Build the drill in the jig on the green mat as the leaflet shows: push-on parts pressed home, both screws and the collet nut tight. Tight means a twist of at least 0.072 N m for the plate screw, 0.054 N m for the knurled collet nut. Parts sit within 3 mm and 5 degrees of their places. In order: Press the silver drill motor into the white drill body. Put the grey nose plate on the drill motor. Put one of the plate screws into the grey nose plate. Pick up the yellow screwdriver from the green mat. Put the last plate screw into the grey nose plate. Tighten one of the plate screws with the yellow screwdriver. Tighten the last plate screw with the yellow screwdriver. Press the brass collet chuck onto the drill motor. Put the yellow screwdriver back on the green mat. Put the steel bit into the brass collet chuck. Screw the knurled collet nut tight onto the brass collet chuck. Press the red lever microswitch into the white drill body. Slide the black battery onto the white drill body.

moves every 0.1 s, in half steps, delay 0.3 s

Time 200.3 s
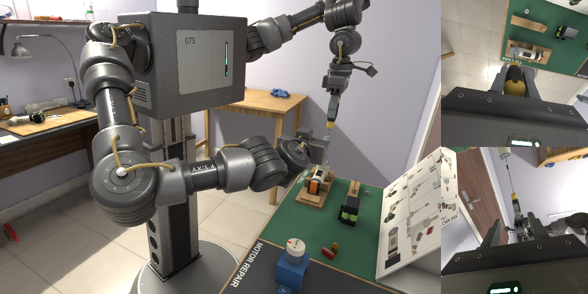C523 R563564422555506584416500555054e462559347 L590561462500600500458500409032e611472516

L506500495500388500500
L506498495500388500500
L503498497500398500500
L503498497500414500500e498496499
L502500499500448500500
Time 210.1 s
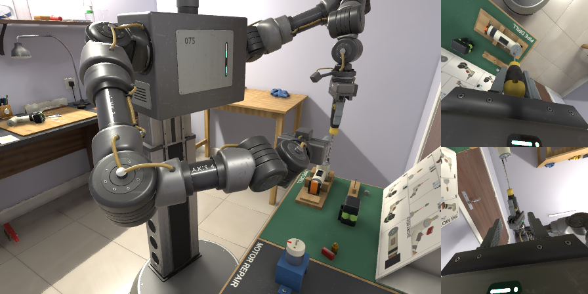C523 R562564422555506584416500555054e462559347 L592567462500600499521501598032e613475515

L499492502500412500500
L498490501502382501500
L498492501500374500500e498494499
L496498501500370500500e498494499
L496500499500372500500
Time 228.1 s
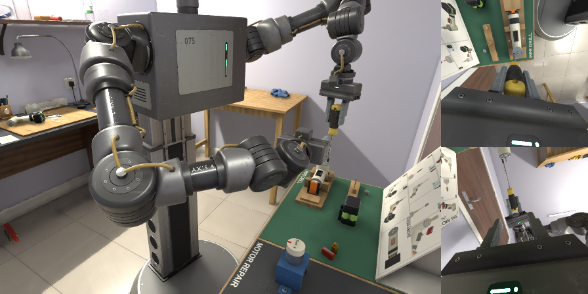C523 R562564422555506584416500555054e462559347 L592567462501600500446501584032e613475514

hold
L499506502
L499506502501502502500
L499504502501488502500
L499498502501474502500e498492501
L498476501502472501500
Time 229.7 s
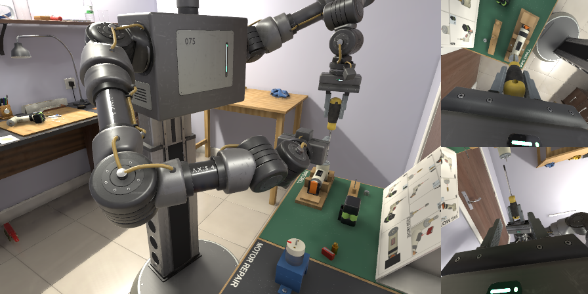C523 R563564421555506584416500555054e462559347 L587560455500600500407500537032e610469506

L476498468500384500500e489496459
L474496467500384500500e491494462
L474496469500384500500e489496461
L476498470500384500500e488496463
L476498470499384502500e488498465
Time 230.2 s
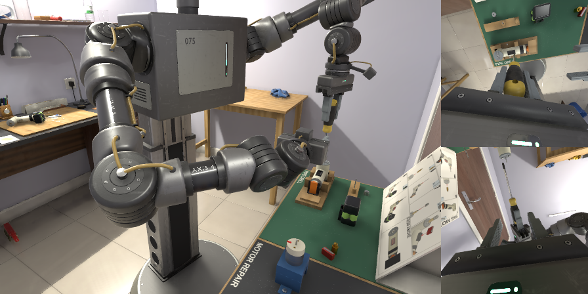C523 R563564422555506584416500555054e462559347 L581560446500600500425500433032e608467496

L476498468499386502500e488498465
L474496467500384500500
L470496462500384500500
L465496456500388500500
L459498444500416500500
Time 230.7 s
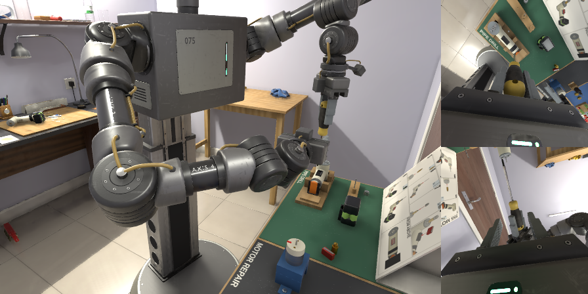C523 R562564422555506584416500555054e462559347 L574559438499600500516500401032e605467487

L455498434500446500500e464498433
L459500442499474502500e465496443
L471500458
L486498479
L495498494498500499500
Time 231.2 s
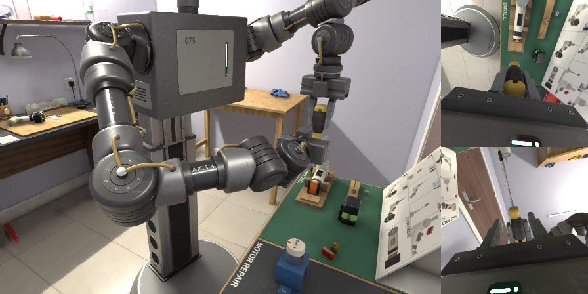C523 R563564422555506584416500555054e462559347 L566559426500600500582500442032e599467473

hold
hold
L500500500
R500500500500500500460
R500500500500500500460
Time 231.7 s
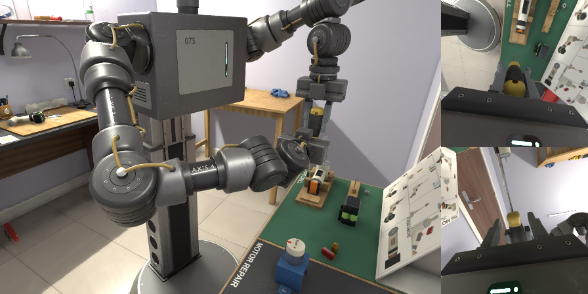C523 R563564422555506584416500555054e462559347 L562558420500600499584500446032e595467468

R500500500500500500460
R500500500500500500463
hold
hold
hold
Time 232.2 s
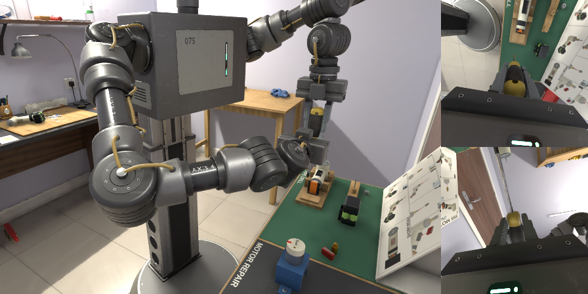C523 R563564422555506584416500555030e462559347 L562559420500600499584500446032e595467468

hold
L500498500500500500522
hold
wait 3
R499498502
hold
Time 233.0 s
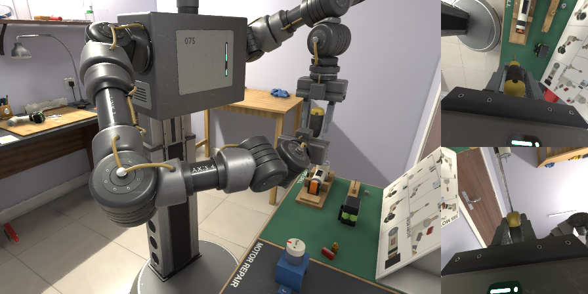C523 R563564421555506584416500555026e462559347 L562558420500600499584500446051e595467468

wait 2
R486500479
R468500453498500499500
R452502431487498496500
R445504427473496494500
R446508438457494491500
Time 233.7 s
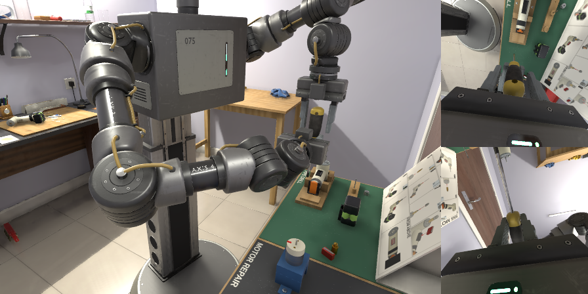C523 R562564421555506584416500555026e461559346 L562558420500600499584500446054e595467468

R454510451447492488500 L499500502
R458512458443488487500
R460512459443484489500 L501504498500500500470
R458510458445482489500 L503522482
R458510454445480489500e494418477 L505544464
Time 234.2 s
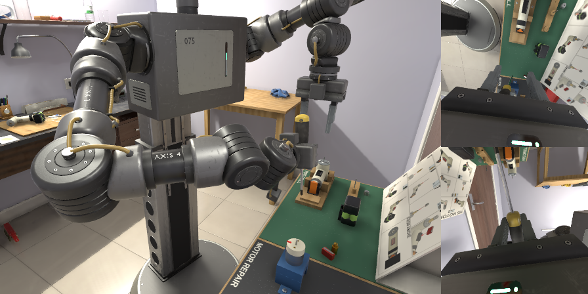C523 R549565405553525581415520549026e449546336 L562558420500600499584500446054e595467468

R458512454444476491500 L508564446500498500500
R458510454445474494500 L511576436
R457510456447472494500 L511582435500498500500
R455508455447470496500 L511584435
R455508455450466499500 L510582432
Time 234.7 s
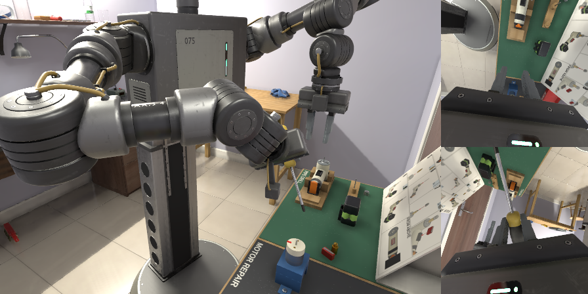C523 R539568393545557569413546519026e446527330 L563566414500600500584500446025e594473461

R456506453451464502500 L510582432499498498500e465560443
R456508453453464503500 L510582432
R456508453453462504500 L512580433498498499500
R457506456454460507500e523442507 L511580435
R457504456457458510500e526426512 L511580435498498499500
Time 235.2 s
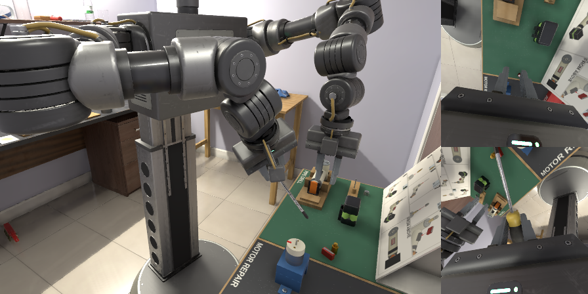C523 R528571382531582548416547473026e448511329 L565587397499600501585501448024e588489447

R456504453459458513500e530416519 L510572440
R454502453460458515500e530410524 L506556452e454566467
R456500453461458518500e534416527 L502532471e472546483
R460500459468462517500e534432527 L501512490
R477500474479476513500e520460517
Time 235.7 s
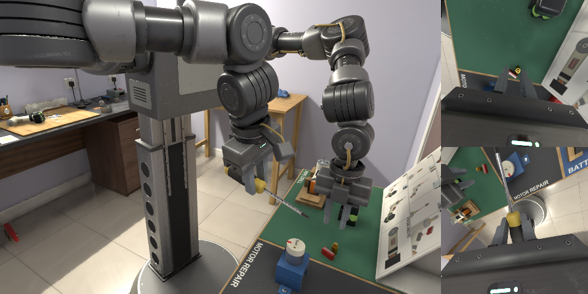C523 R517573370513597521431524432026e453495331 L568607381500600501586501449024e577507435

Re510482509
hold
hold
hold
hold
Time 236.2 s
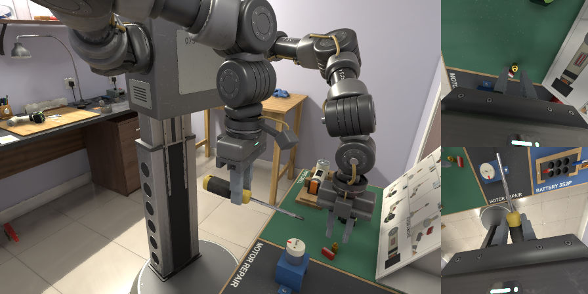C523 R510573362500600500450500414026e459481336 L569611378500600500586500449024e573513432

hold
hold
L502514499500498500500
L502526499
L500530500
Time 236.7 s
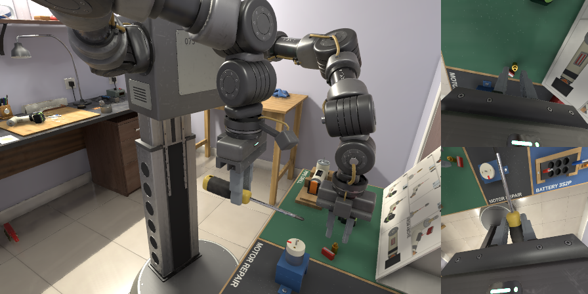C523 R509573361500600500449500414026e459481336 L569611377500600500586500449024e573512432

L500524500
L500514500
hold
hold
L500500500500500500476
